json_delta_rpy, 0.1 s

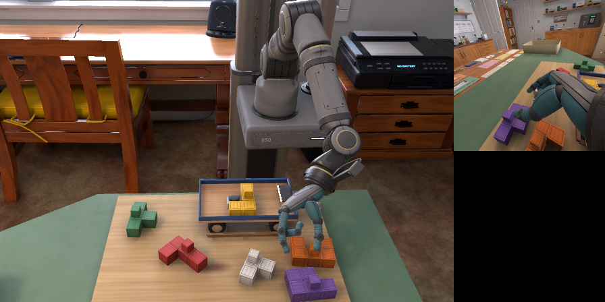R 673 -69 958, 77 1 -64, 1 -100 0, 28, tips 12 11 105, 13 67 106, 5 36 62. Camera 1154 -256 1519, -81 8 -58, 8 100 2

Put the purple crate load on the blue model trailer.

{"arm": {"position": {"x": 8.1, "y": 3.8, "z": -3.2}, "rotation": {"roll": 0.0, "pitch": 0.7, "yaw": 0.1}, "grip": 0.34}}
